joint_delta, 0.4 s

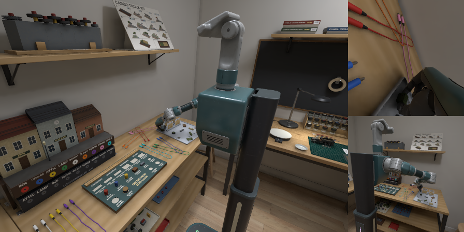R joints 60 56 -89 89 21 -53 47, 598 -346 22, 6 -47 -88, 99 13 0, 8, tips 15 30 125, 16 62 126, 6 44 74, -10 40 66, -21 39 60. Torso joints 745. Base. Camera -118 651 680, 48 -78 -40, -85 -53 2

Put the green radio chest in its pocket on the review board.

R500500500500500500500492t501508498i501491497m500500497r500500497l500500497 B500500500
